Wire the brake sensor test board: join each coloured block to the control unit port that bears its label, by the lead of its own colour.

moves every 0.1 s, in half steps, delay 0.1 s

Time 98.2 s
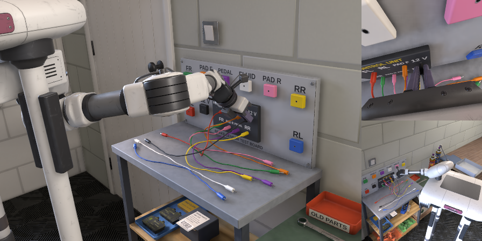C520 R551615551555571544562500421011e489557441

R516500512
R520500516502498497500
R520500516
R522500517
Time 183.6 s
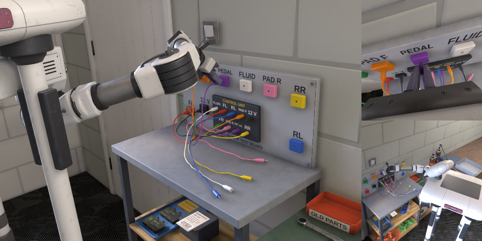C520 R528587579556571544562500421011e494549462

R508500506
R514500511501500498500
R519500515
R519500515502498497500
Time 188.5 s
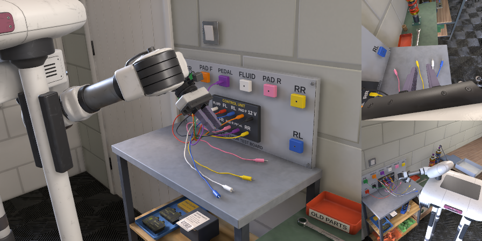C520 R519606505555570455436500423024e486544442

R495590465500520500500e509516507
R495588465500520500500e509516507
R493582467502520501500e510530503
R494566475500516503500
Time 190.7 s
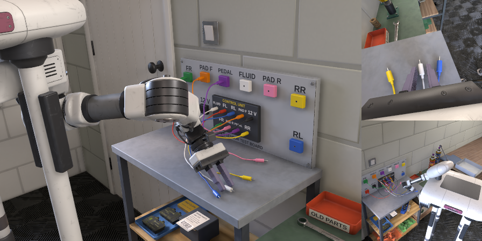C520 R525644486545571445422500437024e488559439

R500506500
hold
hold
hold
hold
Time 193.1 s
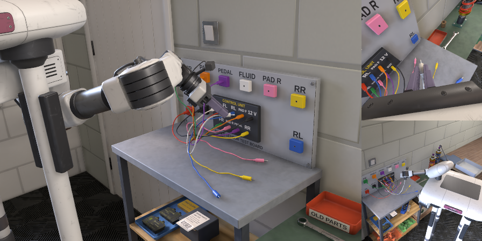C520 R528596519570571498498500400011e480547429

R492478558500460500500
R495478557500460500500
R498478557502460501500
R505480558502462501500
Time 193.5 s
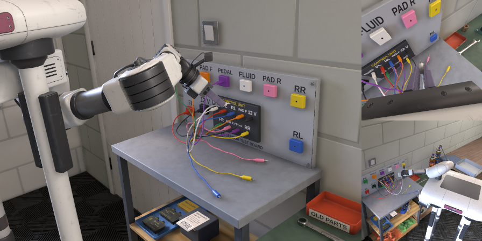C520 R527592531568571518526499403011e480548429

R514484560500462500500
R527490560501462498500
R538494555501466498500
R536498541502474501500
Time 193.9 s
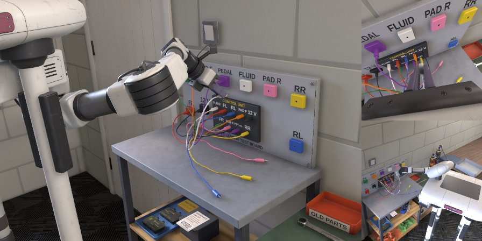C520 R529588543561571536551499414011e483551432

R527498527500484500500
R513500513500492500500
R505500504
hold
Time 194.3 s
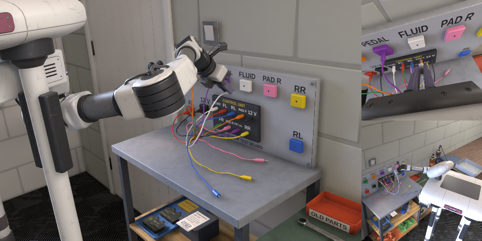C520 R535588550555571544562500422011e485554435

hold
R514498511
R528496522
R533496529
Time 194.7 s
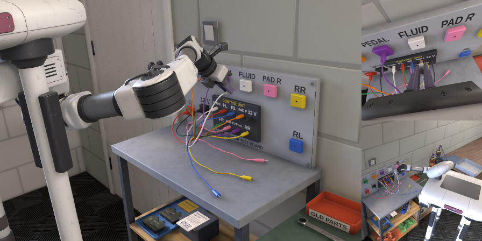C520 R536588551555571544562500422011e486555436

R533494526
R527496521
R519498515
R514500511
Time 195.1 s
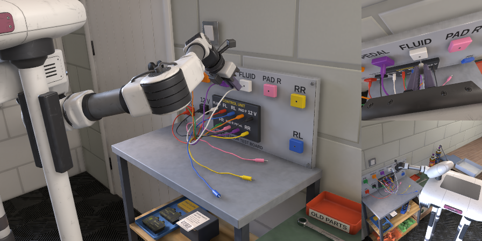C520 R543587556555571544563500422011e489555442

R513500510
hold
hold
hold
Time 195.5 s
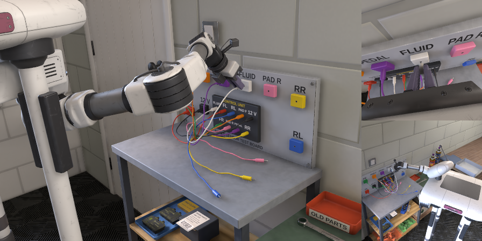C520 R545587558555571544563500422011e490555444

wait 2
R508500506
R514500511501500498500
R519500515
R519500515502500497500
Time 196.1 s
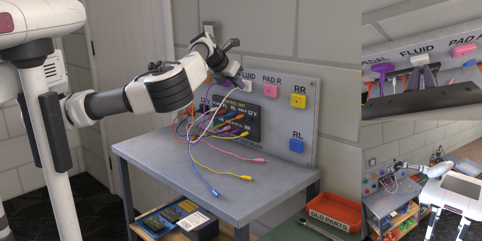C520 R546587559555571544563500422011e490555445

R519500515
hold
hold
R513500510
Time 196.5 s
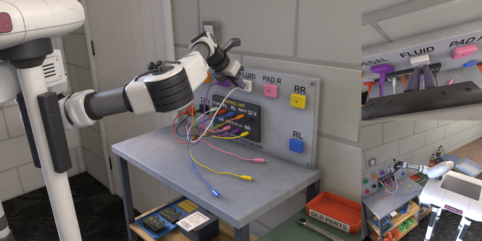C520 R546586559555571544563500422011e490555446

R508500506502500497500
R502500501
R497500498501500498500
hold
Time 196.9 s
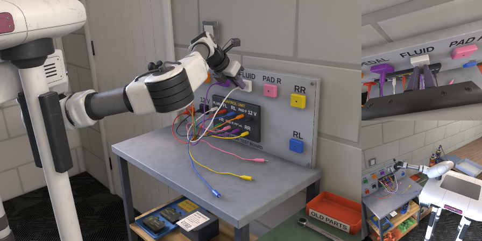C520 R546587559555571544563500422011e490555445

R497500498
hold
hold
R500500500500500500500
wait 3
R500500500500500500513
hold
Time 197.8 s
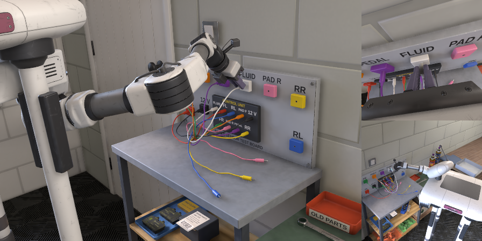C520 R546587559556570545563500422011e490556445

hold
hold
hold
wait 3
R489484491499500502500
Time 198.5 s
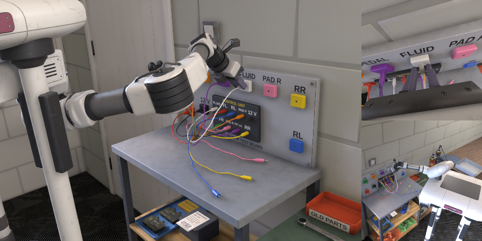C520 R546587559556570545563500422024e490556445

R479466481499502502500
R471456462499508502500
R470458445500514500500
R477484423500524500500
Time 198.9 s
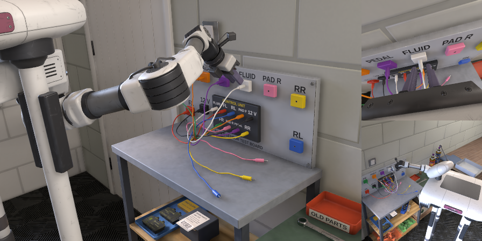C520 R542580553557571542560500420024e488552442

R485516409500534500500
R494548411500538500500
R501568424500538500500
R507584447499534502500
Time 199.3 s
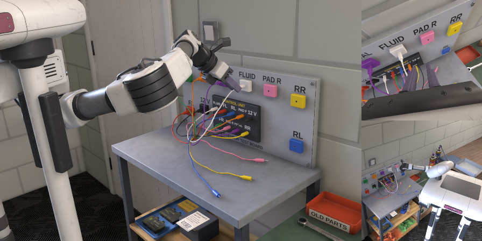C520 R539585536565570528540500408024e482550431

R511592467499528502500
R512596484499524502500
R515596491500522500500
R515596497500520500500
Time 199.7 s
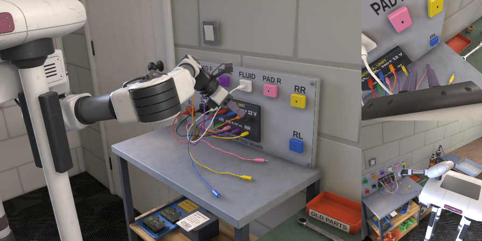C520 R542601529569571516522500403024e483556431

R515596497500520500500
R514592498500518500500e522544533
R511588499500518500500e519542528
R510570497500514500500
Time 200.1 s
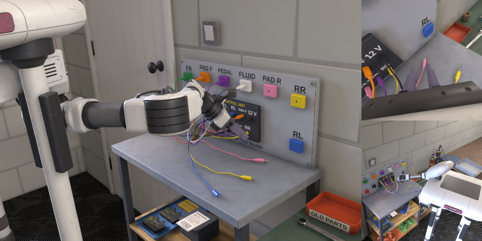C520 R545623529571571505507500400024e488566436

R507550501500510500500
R506524499
hold
hold
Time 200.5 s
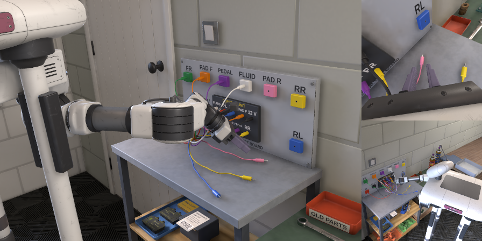C520 R547632529571571501500500400024e490572440

hold
R513508500
R527516501
R540526501
R544530502
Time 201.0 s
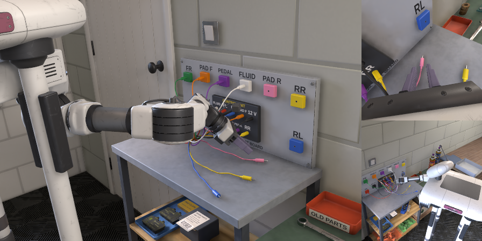C520 R549634529571571501500500400024e491573441

R537534501
R524532501
R512528502
R503524500
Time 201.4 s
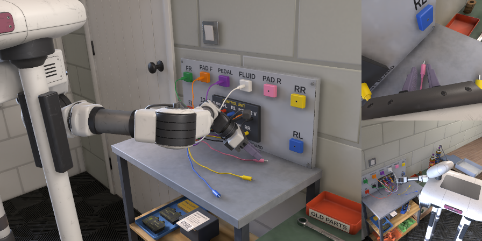C520 R557640529571571501501500400024e492577443

R500514500
hold
hold
R500502500500500500476
hold
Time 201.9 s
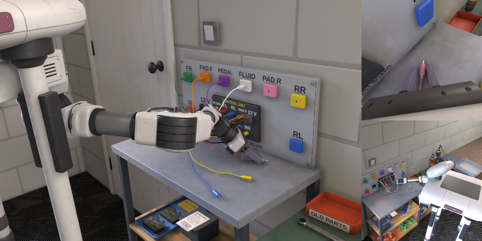C520 R557643529571571501501500400024e492579444

hold
hold
hold
hold
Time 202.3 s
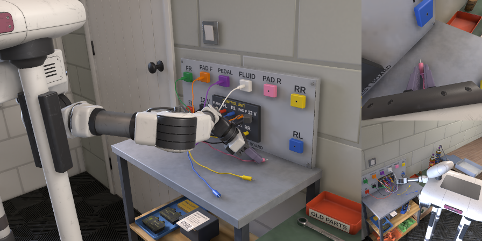C520 R557643529571570500500500400011e492579443

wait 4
R492484497
R485462490500498500500
R478432483500492500500
R475410480500488500500e480438458
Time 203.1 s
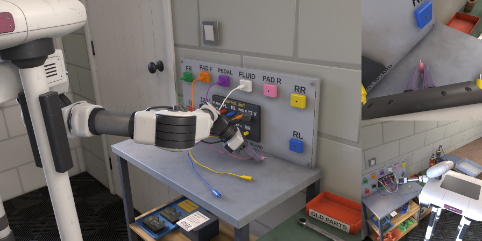C520 R556640528571570501501500400011e491577442

R475394480500484500500e472426452
R474390482500480500500e466428453
R472390483499476502500
R472390483500474500500
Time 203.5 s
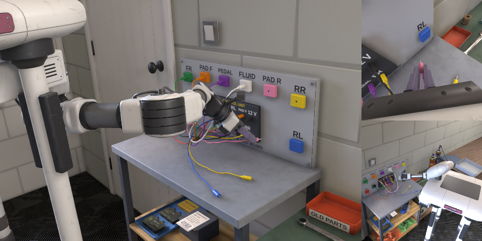C520 R551622524571570507510500401011e485564432

R474396487500468500500
R477404490500464500500
R485420496500460500500
R496438505502460501500
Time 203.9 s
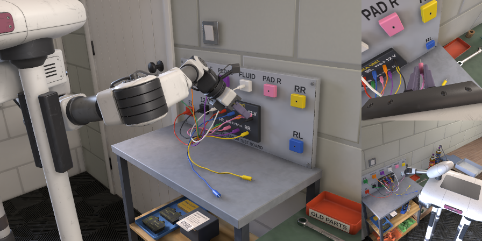C520 R545600521567571521531500405011e476553421

R519458521502462501500
R538472536500468500500
R543486539500478500500
R535494530501488498500
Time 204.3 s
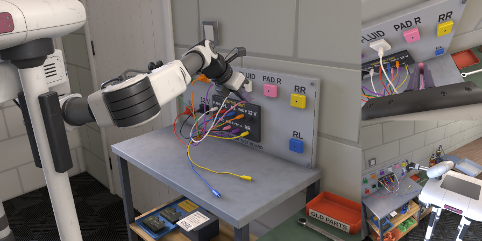C520 R546588524558571539555500417011e474553419

R520500516501494498500
hold
hold
hold
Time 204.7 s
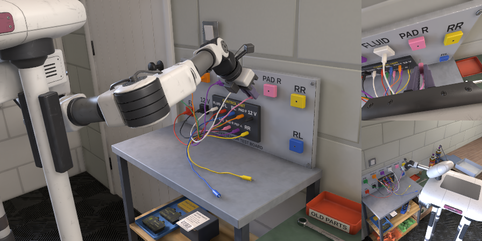C520 R552587529555571544562500422011e477554423

hold
R513498510
R527498521
R533498526
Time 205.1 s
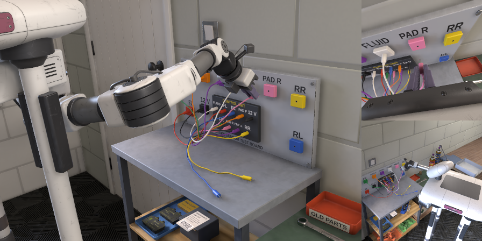C520 R553587530555571544562500422011e478554423

R531498525
R525498520
R517500514
R514500508
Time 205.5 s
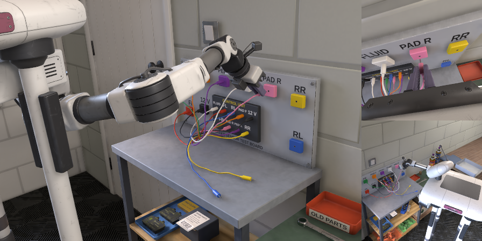C520 R559587535555571544562500422011e482555430

R512500507
R508500506
hold
hold
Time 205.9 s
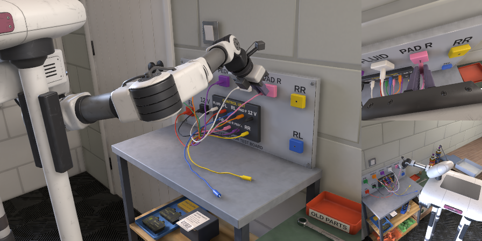C520 R561587537555571544562500422011e484555432

hold
R508500506
R514500511501502498500
R519500515
R519500515502500497500
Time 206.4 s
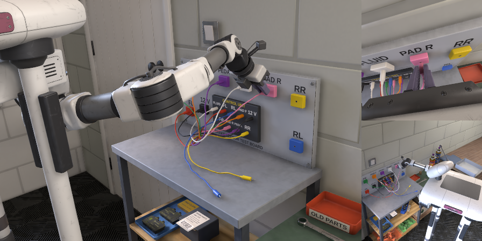C520 R562587537555571544562500422011e484555433

hold
R516500512
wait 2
R511500509
R506500505501500496500
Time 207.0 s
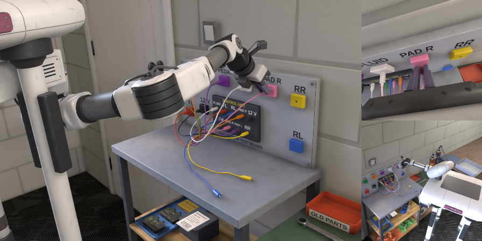C520 R563586538555571544561500421011e485555434

R502500501500500497500
R497500498500498500500
hold
R497500498
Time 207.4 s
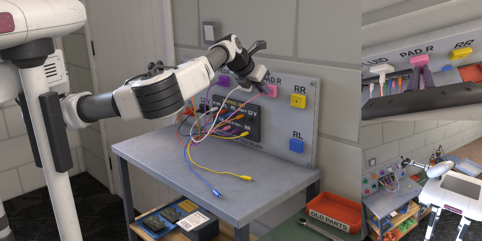C520 R563587538556571544562500421011e485555433

hold
hold
R500500500500500500500
hold
hold
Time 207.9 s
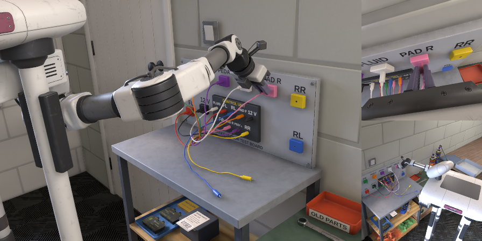C520 R563587538556570544562500422011e485555433

hold
R500500500500500500513
hold
hold
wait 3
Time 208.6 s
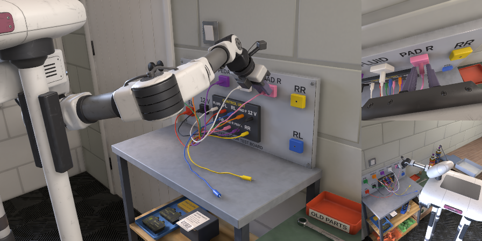C520 R563587538556570544562500422024e485555433

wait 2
R489484491
R478466483499502502500
R467450471499508502500
R461446466500516500500
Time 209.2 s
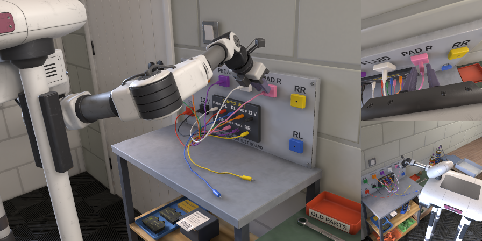C520 R561583536556571544562500421024e483553432

R459460462500528500500
R461478462500536500500
R466492465500540500500e488482493
R468496467500540500500e497496498
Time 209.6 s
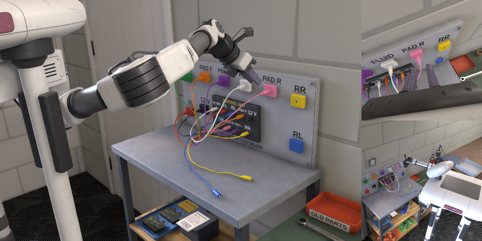C520 R553575528563571533546500411024e477544427

R468498467499540502500e500496503
R467496464499540502500e503502505
R466496465500540500500e504498508
R466498465500540500500e508500512
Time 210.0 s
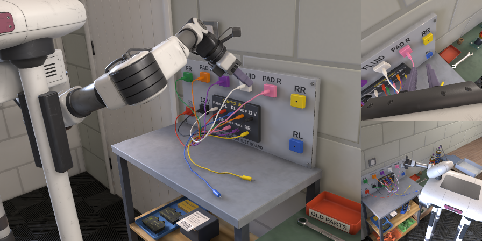C520 R546574521569571514519500402024e477544427

R466498465497540500500e513504516
R465502467499540502500e510498516
R465506467499540502500e505486517
R463510466500542500500
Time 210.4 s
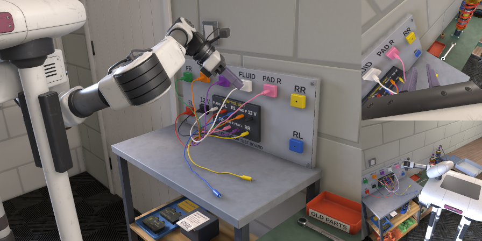C520 R539574514570571493490500400024e478544429

R462518464500542500500
R462526467499540502500e499476517
R462534467499540502500e499478517
R462544467499540502500
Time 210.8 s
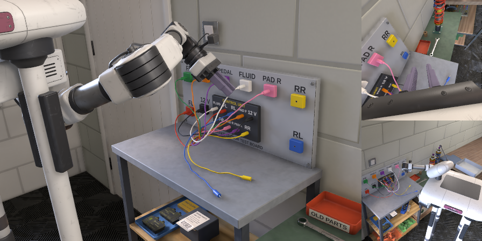C520 R531577507565571473462501408024e478540432

R462560467500540500500
R462572470500538500500e513508516
R464580471499536502500e513506518
R467586474499532502500e515508520
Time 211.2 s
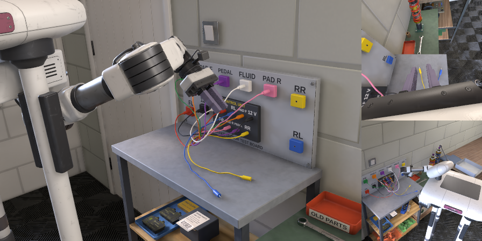C520 R523589500555571456437501422024e480540435

R471590479500528500500e519520518
R474592482500526500500e515510522
R475592483502524501500e517518524
R475590483502524501500
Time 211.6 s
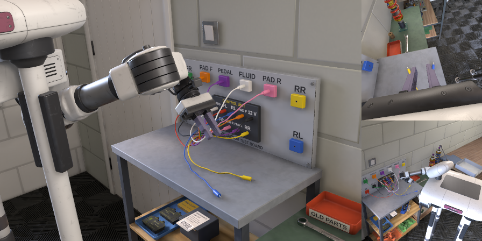C520 R517608495545570445422500437024e484543439

R475588483502522501500e522542517
R477584484499522502500e521536519
R482566488500516500500e515526517
R486544492500512500500e508510512
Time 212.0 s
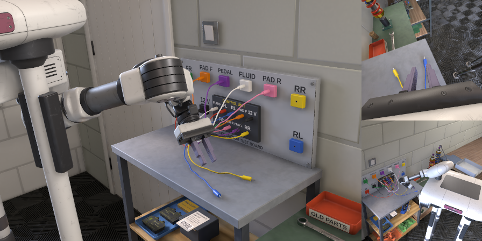C520 R512626491535571438413500451024e488550443

R494522495e504500508
hold
R500500500
hold
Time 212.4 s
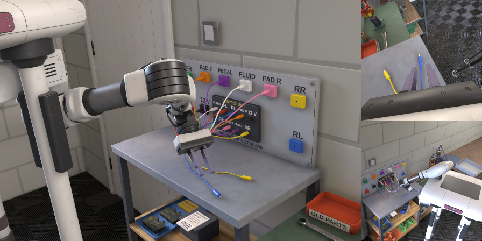C520 R510632490531571436410500456024e489551445

R501500498
R509508489
R516516477500502500500
R522524466500504500500
R526530462500504500500
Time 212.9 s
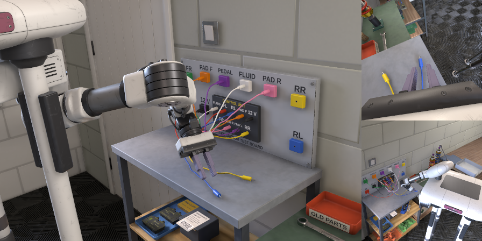C520 R513635486531571436410500457024e489552444

R522532469
R515534478
R506530489
R501524496
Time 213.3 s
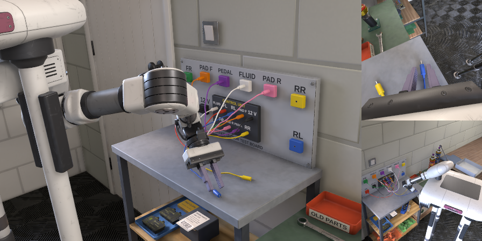C520 R517641481530571436409500458024e488555440

R500514500
hold
hold
R500502503500502500476
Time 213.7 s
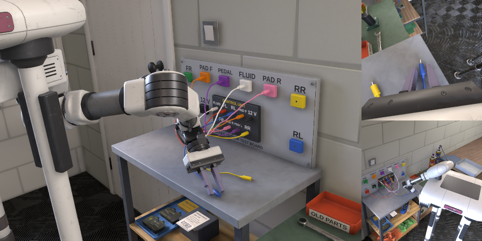C520 R517644480530570436409500458024e488556440

hold
R500502503502500501500
hold
R499502502
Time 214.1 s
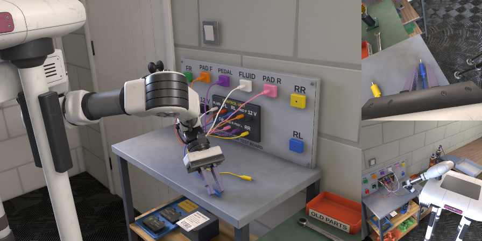C520 R517644481530571436409500459014e489557441

hold
hold
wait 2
R500482500500498500500
R503464502500494500500
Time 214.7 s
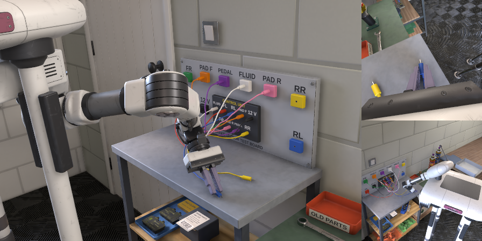C520 R517644481530571436409500458011e489557441

R518450507500482500500
R531450512500470500500
R539452516500464500500
R539454516500460500500
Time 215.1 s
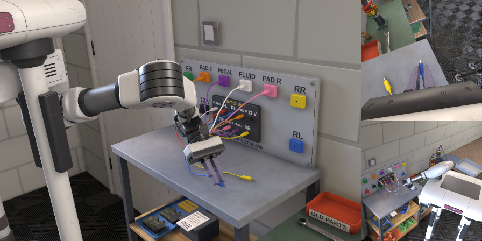C520 R519636482535571439413500450011e486549439

R539458518500458500500e478488467
R538462517500460500500e478506454
R540468517501460498500e479522453
R540470517501460498500e476512456
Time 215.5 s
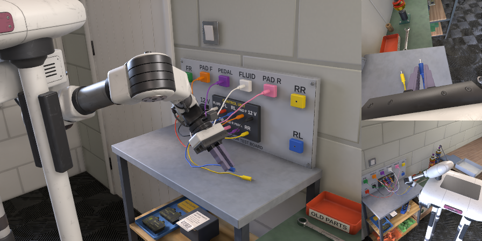C520 R528626486552571453433499425011e481546433

R539476516500460500500e477512459
R537482514500460500500e476522456
R539488516501458498500e475522457
R539492516501458498500
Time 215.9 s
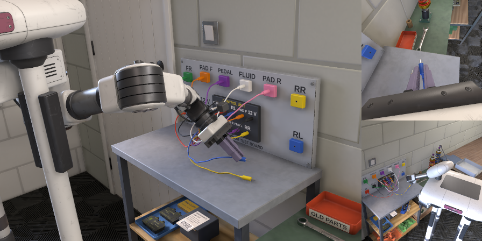C520 R535621489563571467454499411011e477549424

R537496514501460498500
R536502513500460500500
R536504513500460500500
R537504514500458500500
